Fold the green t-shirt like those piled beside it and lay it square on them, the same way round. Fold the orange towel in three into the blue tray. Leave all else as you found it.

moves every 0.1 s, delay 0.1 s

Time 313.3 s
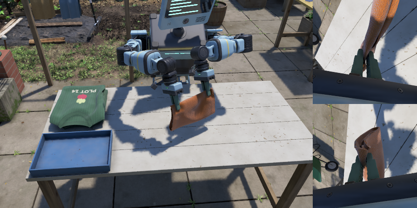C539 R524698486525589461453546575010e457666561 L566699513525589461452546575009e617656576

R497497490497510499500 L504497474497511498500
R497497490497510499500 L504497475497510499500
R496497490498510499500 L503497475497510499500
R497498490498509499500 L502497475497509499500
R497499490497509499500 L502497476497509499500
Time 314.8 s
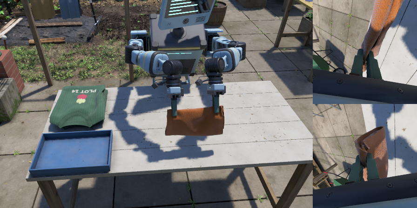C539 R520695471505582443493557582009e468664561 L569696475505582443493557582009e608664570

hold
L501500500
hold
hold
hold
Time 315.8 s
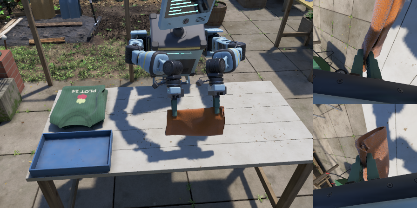C539 R520695471505582443493558581009e468664561 L569696475505582443493557582009e608664570

hold
hold
hold
hold
hold
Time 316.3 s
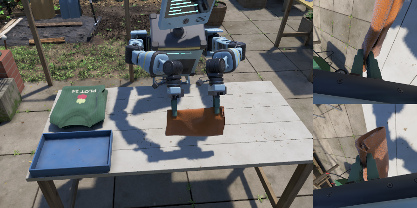C539 R520695471505582443493558581009e468664561 L569696475505582443493557582009e608664570

hold
B500499500
B500496500
L500500500 B501493500
B502490500
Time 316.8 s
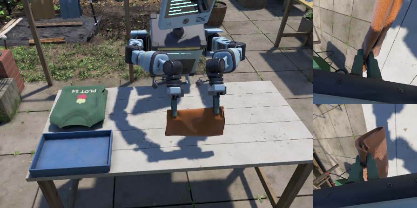C539 R520695471505582443493558581009e467664561 L569696475505582443493557582009e608664570

B502487500
B502484500
B502481500
B502478500
B503475500
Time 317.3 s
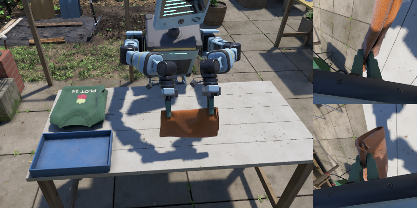C539 R512695470505582443493558581009e460664559 L561696473505582443493557582009e600664569

B504473500
B504472500
B504470500
B504468500
B504466500
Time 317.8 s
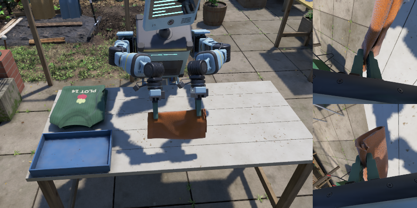C539 R495695466505582443493558581009e441664555 L545696470505582443493557582009e581664565

B504464500
B504463500
B505463501
B505462501
B505461500
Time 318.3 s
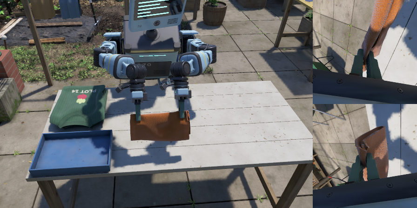C539 R477695463505582443493558581009e425664552 L527696467505582443493557582009e565664562

B505461500
B505462500
B504462500
B504463500
B505464500
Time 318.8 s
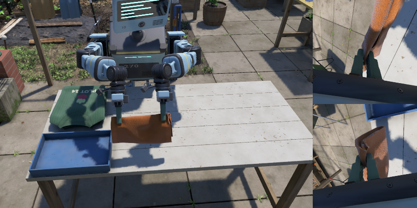C539 R456695459505582443493558581009e404664548 L506696463505582443493557582009e544664558

B505465500
B504466500
B504467500
B504469500
B503471500
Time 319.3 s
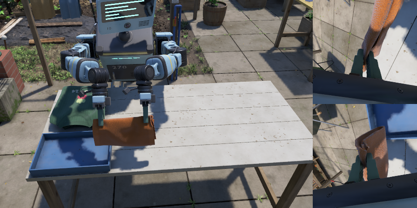C539 R437695455505582443493558581009e385664544 L486696459505582443493557582009e525664554

B503473500
B503475500
B503478500
B503481500
B502484500
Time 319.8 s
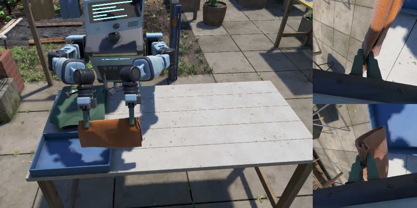C539 R422695452505582443493558581009e370664542 L472696456505582443493557582009e511664551

B501486500
B501489500
B501493500
B501496500
hold
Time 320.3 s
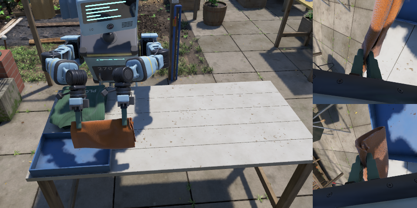C539 R415695451505582443493558581009e363664540 L465696455505582443493557582009e504664550

B500499500
B500498500
B500498500
B500497500
B501496500
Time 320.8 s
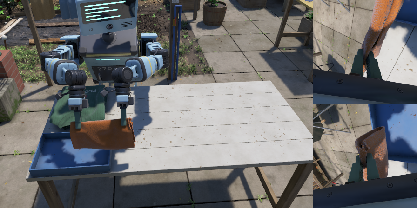C539 R415695451505582443493558581009e362664540 L464696455505582443493557582009e503664550

B501495500
B501494500
B501493500
B501493500
B501492500
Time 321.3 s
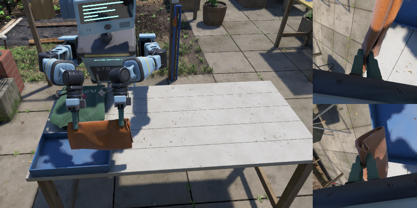C539 R412695450505582443493558581009e360664540 L461696454505582443493557582009e500664549

B501491500
B501491500
B501491500
B501490500
B501490500
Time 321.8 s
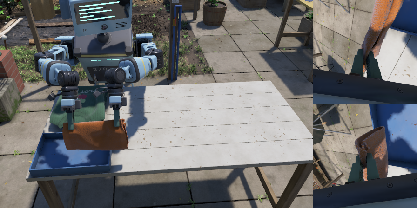C539 R407695449505582443493558581009e355664539 L456696453505582443493557582009e495664548

B501490500
B501490500
B502489500
B502489500
B501490500
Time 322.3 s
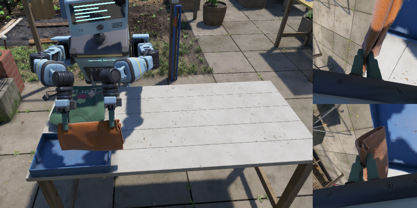C539 R401695448505582443493558581009e348664537 L450696452505582443493557582009e488664547

B501490500
B501490500
B501490500
B501491500
B501492500
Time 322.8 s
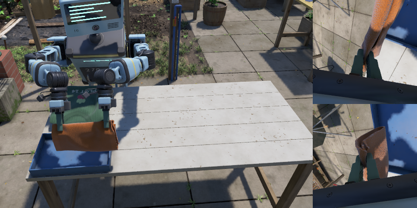C539 R395695447505582443493558581009e343664536 L445696451505582443493557582009e483664546

B501492500
B501492500
B501493500
B501494500
B501495501
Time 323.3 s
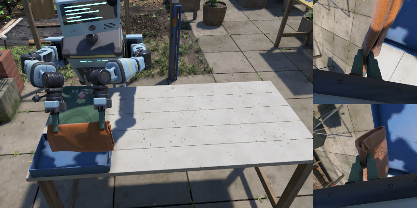C539 R391695446505582443493558581009e339664536 L441696450505582443493557582009e479664545

B501496501
B500496500
hold
B500498500
hold
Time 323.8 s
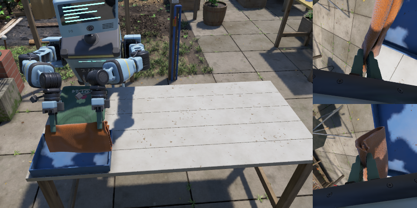C539 R389695446505582443493558581009e337664535 L439696450505582443493557582009e477664545

hold
hold
hold
hold
hold
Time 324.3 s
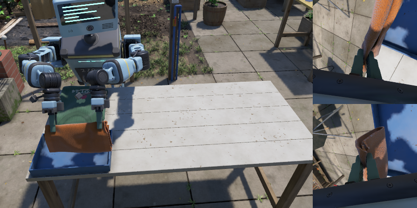C539 R389695446505582443493558581009e337664535 L439696450505582443493557582009e477664545

hold
hold
hold
hold
hold
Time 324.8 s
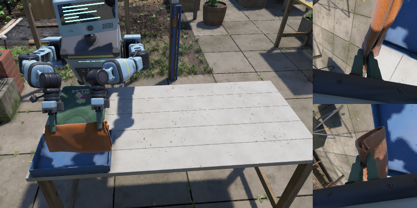C539 R389695446505582443493558581009e337664535 L439696450505582443493557582009e477664545

hold
hold
hold
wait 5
R497501500 L497502499
R493502499 L493503499
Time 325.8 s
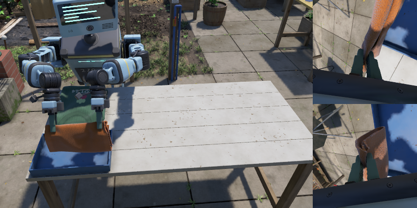C539 R389695446505582443493558581009e337664535 L439696450505582443493557582009e477664545

R490503498 L491504498499501500500
R490503498499501500500 L490504498
R491504499 L491504498
R491505499 L491504498499501499500
R490506498499501499500 L490505498
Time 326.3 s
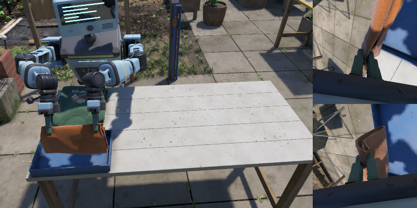C539 R384697445504581442493558581009e332665535 L434699449504581442494558581009e474666544

R490506498 L490506498
R491507498 L491507498499500500500
R491507498499500500500 L491508498
R493508498 L492509498499501500500
R493508498499501500500 L494509498
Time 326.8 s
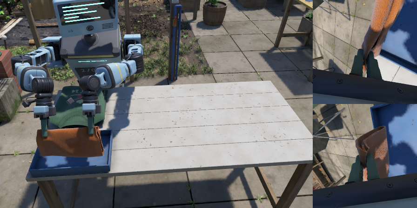C539 R379701444505580441494559580009e327667535 L429703448504581441494559580009e470667543

R495510499 L495510498499500500500
R496511499499500500500 L496511498498500500500
R496513498 L496513498
R497515497499500499500 L497515498
R498516498 L497516498
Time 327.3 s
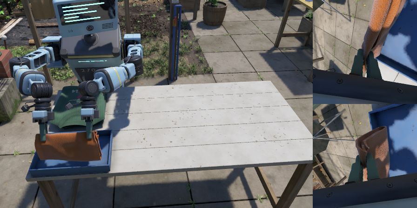C539 R376707443504580440494560579009e324669535 L426709447504580440494561579009e469671542

R498517498499501500500 L498516498
R498516498 L498516498499500499500
R499515499499500500500 L499515499
R499514500 L499513500499501500500
R499511502 L500511501
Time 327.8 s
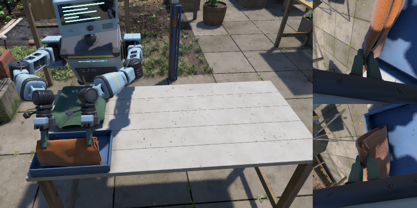C539 R376717442504579439494561579009e322674534 L425718446505579439494561579009e468675541

R499508505 L500509505
R499507509 L499507509500500500500
R499506512501500500500 L499506512501500500500
R499506513 L499506513
R500507513501500500500 L499507513501500500500
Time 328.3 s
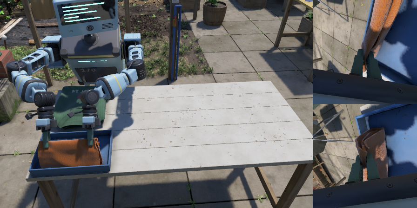C539 R375721447504579439494561579009e317675535 L425723451504579439495561579009e473676542

R499508513501500500500 L500508513502500500500
R499509513502500500500e493498503 L499509514
R499510513503501500500 L499510514502500500500
R499510513503501500500 L499510514503500500500
R499511514503500500500 L499511514504501500500
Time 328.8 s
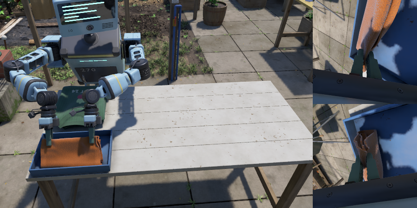C539 R375726454504582442494558581009e314675536 L424727458504581442494558581009e477676542

R499510514503500500500 L499510513504501500500
R499510513503500500500 L499511513503500500500
R499511511504500500500 L499511512503500500500
R499511510504500500500 L499510510504500500500
R499510509503500500500 L499510508504500500500
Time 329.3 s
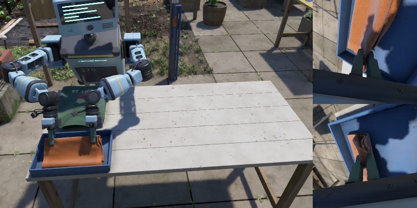C539 R374732461504585447494553585009e311677536 L424733465504585447494553584009e480678543

R499509508503500500500 L500510508503500500500
R500509507503500500500 L500510508503500500500
R500509507503501500500 L500509507503500500500
R499510507503501500500 L499509506503501500500
R499509506503500500500 L499509506503501500500
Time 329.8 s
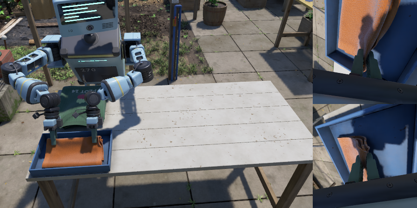C539 R374737465504587452494549587009e310679537 L423738469504587452494549587009e481680543

R500508505503500500500 L500509505503500500500
R500508505503500500500 L500508505503500500500
R500508504503500500500 L500507504503500501500
R500507504 L499507504503500501500
R500506503502500501500 L499507503
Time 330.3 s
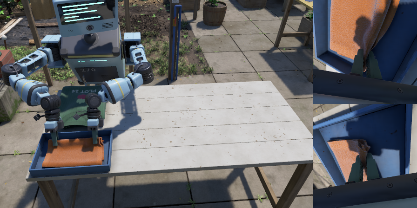C539 R374742468504590456494544590009e309681536 L423743471503590456494544590009e482682543

R499506503502500501500 L500506503502500500500
R500504502e501497500
R500501501501500500500 L500501500
hold
hold
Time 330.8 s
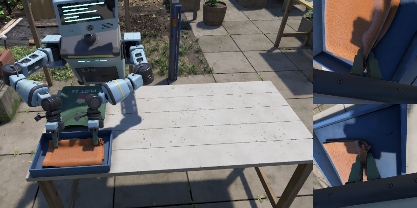C539 R374743469503591458494542590009e310681536 L423745472503591458493542590009e482683543

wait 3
R499500500 L499500501
hold
hold
L500500500
hold
R500501501501500500510 L500501501501500500510
R500502502503500500507 L500502502503500500508
R500502504505500500512 L500502504505500500508
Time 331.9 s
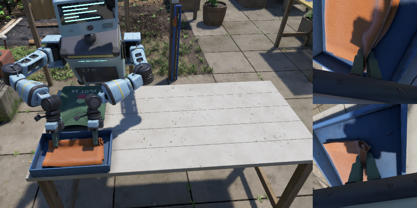C539 R373743469503591458493542591011e310681536 L423745473503591458493542590016e481683542

R500502504505500500500 L500501504506500500500
R500501504505500500513 L499501504505500501514
R500501504505500500500 L499501504505500501500
R500501505505500501507 L500501504505500500507
R499501505505500501500 L500501504505500500500
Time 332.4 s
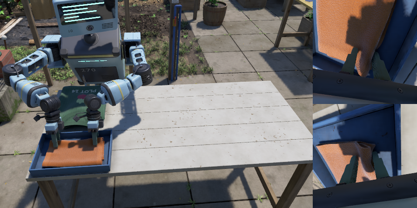C539 R373744471503594467494533594031e311681536 L423746475502594467493533594031e480684542

R500500504505500500508 L500501504505500500508
R500500504505500500500 L500500504505501500500
R500500503504500500500 L499500503504500501500
L500500502
hold
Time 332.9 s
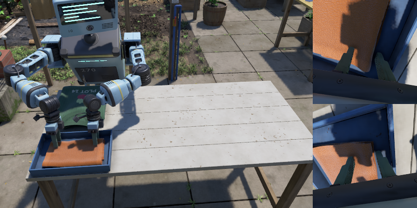C539 R373744473502597475493525597046e312681535 L423746477501597476493524597046e478684542

R500498500 L500498500
R500496501 L500496500
R500495501 L500495501
R499495501 L500495501
R500495501 L500494501
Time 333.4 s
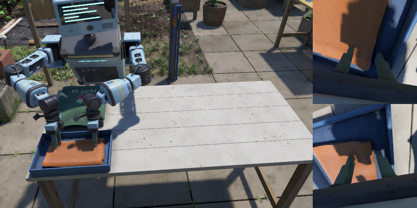C539 R373743474502597476493524597046e312681535 L423745477501597476493524597046e479684542

R500493502500500500503 L500493502500500499503
R500491502 L500491502
R499489502 L499489503
R499487503 L500487504
R500484504500500500503 L500484504500500500503
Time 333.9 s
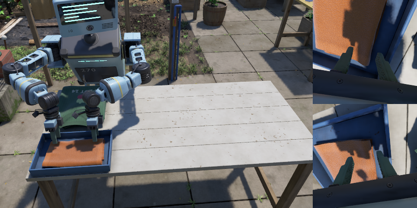C539 R373739475502597476493524597049e311679536 L422740478502597476493524597049e479681542

R500481505 L500481505e504486503
R499477507 L501478507
R498475508 L501475508
R497473510500500500505e495483505 L502473510500500500505
R496473513 L502472513
